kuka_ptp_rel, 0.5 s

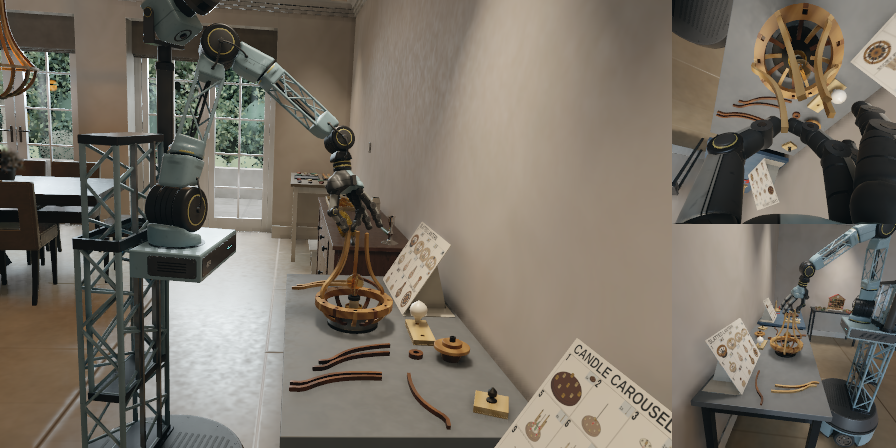R joints -77 17 -55 121 -5 45 -8, 554 182 341, 18 -25 -95, 81 59 0, 3, tips 0 -14 176, 30 97 176, 0 12 178, -30 97 175. Torso joints 493. Base. Camera 655 -1475 674, -8 98 -20, 99 10 5

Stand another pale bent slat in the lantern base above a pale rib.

PTP_REL {A1 0.59, A2 0.76, A3 0.48, A4 0.07, A5 0.49, A6 -0.89, A7 -0.25}
GRIP(0.0)
SET_index({index_x 0.0, index_y -2.2, index_z 0.8})
SET_ring({ring_x 0.0, ring_y -1.1, ring_z 0.9})
